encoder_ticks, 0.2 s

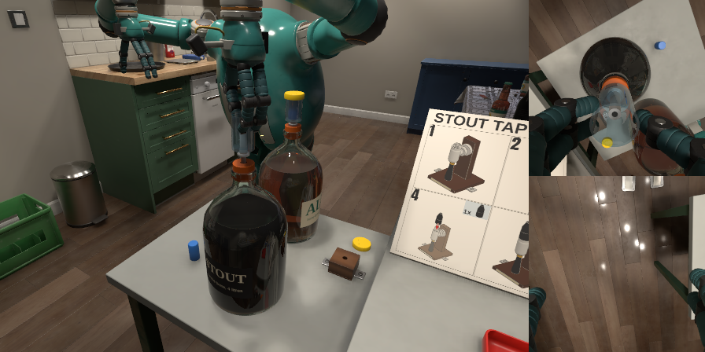R joints 95 73 -43 121 109 -109 -15, 388 -207 379, 0 0 -100, 0 100 0, 126, tips 0 -75 146, 12 74 147, -12 74 147. L joints 103 72 -62 67 -85 105 -95, 575 380 377, 1 -2 -100, -42 -91 1, 30, tips 0 23 145, 12 -24 146, -12 -24 146. Torso joints 437. Base. Camera 956 708 527, -72 -53 -45, -60 80 0
3133,2877,1557,3427,3287,810,1872,126,0,-75,146,12,74,147,-12,74,147,3221,2867,1345,2814,1076,3247,972,30,0,23,145,12,-24,146,-12,-24,146,437,0,0,2048

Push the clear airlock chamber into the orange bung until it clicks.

3132,2877,1557,3427,3287,810,1872,126,0,-75,146,12,74,147,-12,74,147,3213,2868,1345,2821,1076,3239,975,15,0,-7,130,12,0,138,-12,1,136,437,0,0,2048
